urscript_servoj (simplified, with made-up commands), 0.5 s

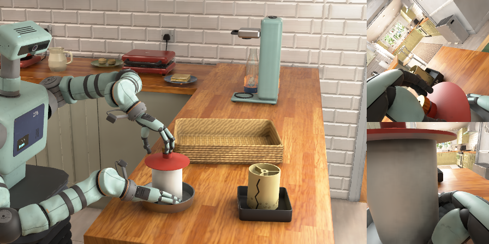R joints 49 47 -41 106 45 -53 109, 593 -83 14, 24 73 -64, 97 -25 8, 81, tips 18 -20 98, 18 97 99, 8 97 100. L joints 109 26 -69 81 87 -100 105, 579 -78 174, 17 -1 -98, -98 10 -17, 48, tips 13 -10 104, 20 -68 105, 6 -73 106. Torso joints 224. Base. Camera 997 -1397 743, -24 91 -33, 97 25 1
right: servoj([0.8591, 0.8144, -0.7132, 1.8472, 0.7811, -0.9335, 1.9107])
right: rq_move(0)
right: set_thumb([0.018, -0.020, 0.098])
right: set_index([0.018, 0.097, 0.099])
right: set_middle([0.008, 0.097, 0.100])
left: servoj([1.8954, 0.4562, -1.2108, 1.4207, 1.5097, -1.7396, 1.8247])
left: rq_move(104)
left: set_thumb([0.013, -0.010, 0.104])
left: set_index([0.020, -0.068, 0.105])
left: set_middle([0.006, -0.073, 0.106])
set_torso([0.224])
set_base([0.000, 0.000, 0.0000])

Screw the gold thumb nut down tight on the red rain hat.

right: servoj([0.8585, 0.8024, -0.7181, 1.8298, 0.7753, -0.9298, 1.9100])
right: set_thumb([0.012, -0.021, 0.098])
right: set_index([0.018, 0.098, 0.099])
right: set_middle([0.003, 0.098, 0.100])
left: servoj([1.8815, 0.5488, -1.2123, 1.5759, 1.5477, -1.7830, 1.8995])
left: rq_move(117)
left: set_thumb([0.013, -0.010, 0.105])
left: set_middle([0.005, -0.065, 0.105])
set_base([0.000, 0.000, -0.0002])
